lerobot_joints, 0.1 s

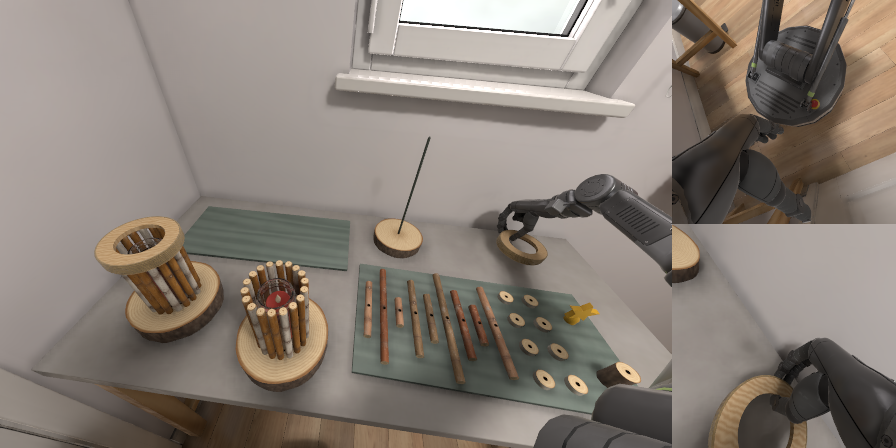R joints 128 92 -120 57 111 -56 -37, 406 -735 838, 0 0 -100, 100 -8 0, 18, tips 15 28 125, 23 61 125, 6 62 126, -10 42 57, -22 41 52. L joints 11 61 -43 137 50 -85 -55, 219 261 640, 16 46 -88, 38 79 48, 96, tips 15 12 123, 21 -106 124, 4 -106 125, -13 -107 122, -28 -104 102. Torso joints 182. Base. Head -24 32. Camera 155 -39 1273, 68 -35 -65, -41 -91 7
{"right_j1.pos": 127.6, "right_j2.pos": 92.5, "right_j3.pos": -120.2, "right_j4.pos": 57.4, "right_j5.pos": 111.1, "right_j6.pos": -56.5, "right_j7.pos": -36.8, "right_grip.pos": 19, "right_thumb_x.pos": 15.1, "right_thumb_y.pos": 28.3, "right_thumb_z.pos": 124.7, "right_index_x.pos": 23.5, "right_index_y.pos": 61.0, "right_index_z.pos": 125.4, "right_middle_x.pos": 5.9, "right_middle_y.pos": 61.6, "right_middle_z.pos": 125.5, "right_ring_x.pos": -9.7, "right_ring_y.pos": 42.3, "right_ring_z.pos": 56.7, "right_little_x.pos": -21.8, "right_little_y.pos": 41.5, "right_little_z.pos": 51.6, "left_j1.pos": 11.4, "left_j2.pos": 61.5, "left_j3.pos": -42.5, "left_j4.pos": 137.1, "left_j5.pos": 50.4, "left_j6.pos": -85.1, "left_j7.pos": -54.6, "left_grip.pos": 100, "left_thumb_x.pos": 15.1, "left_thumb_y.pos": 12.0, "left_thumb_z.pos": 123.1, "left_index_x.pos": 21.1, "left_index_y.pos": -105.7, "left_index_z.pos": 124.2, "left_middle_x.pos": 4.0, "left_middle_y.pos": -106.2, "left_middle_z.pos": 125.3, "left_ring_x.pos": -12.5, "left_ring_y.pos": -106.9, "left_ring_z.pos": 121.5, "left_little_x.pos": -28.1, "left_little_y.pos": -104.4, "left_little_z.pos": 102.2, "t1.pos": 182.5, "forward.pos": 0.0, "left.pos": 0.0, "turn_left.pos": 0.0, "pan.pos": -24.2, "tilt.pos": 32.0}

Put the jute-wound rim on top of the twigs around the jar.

{"right_j1.pos": 130.3, "right_j2.pos": 93.5, "right_j3.pos": -114.1, "right_j4.pos": 60.2, "right_j5.pos": 105.5, "right_j6.pos": -63.8, "right_j7.pos": -35.4, "right_grip.pos": 3, "right_thumb_x.pos": 15.3, "right_thumb_y.pos": 36.8, "right_thumb_z.pos": 123.0, "right_index_x.pos": 22.8, "right_index_y.pos": 57.0, "right_index_z.pos": 124.2, "right_middle_x.pos": 5.8, "right_middle_y.pos": 57.5, "right_middle_z.pos": 124.0, "right_ring_x.pos": -9.8, "right_ring_y.pos": 42.1, "right_ring_z.pos": 56.8, "right_little_x.pos": -21.2, "right_little_y.pos": 40.6, "right_little_z.pos": 52.2, "left_j1.pos": 11.4, "left_j2.pos": 61.5, "left_j3.pos": -42.5, "left_j4.pos": 137.1, "left_j5.pos": 50.4, "left_j6.pos": -85.0, "left_j7.pos": -54.6, "left_grip.pos": 100, "left_thumb_x.pos": 15.1, "left_thumb_y.pos": 12.0, "left_thumb_z.pos": 123.1, "left_index_x.pos": 21.1, "left_index_y.pos": -105.6, "left_index_z.pos": 124.2, "left_middle_x.pos": 4.0, "left_middle_y.pos": -106.2, "left_middle_z.pos": 125.3, "left_ring_x.pos": -12.5, "left_ring_y.pos": -106.9, "left_ring_z.pos": 121.5, "left_little_x.pos": -28.1, "left_little_y.pos": -104.4, "left_little_z.pos": 102.2, "t1.pos": 182.5, "forward.pos": 0.0, "left.pos": 0.0, "turn_left.pos": 0.0, "pan.pos": -24.2, "tilt.pos": 32.0}
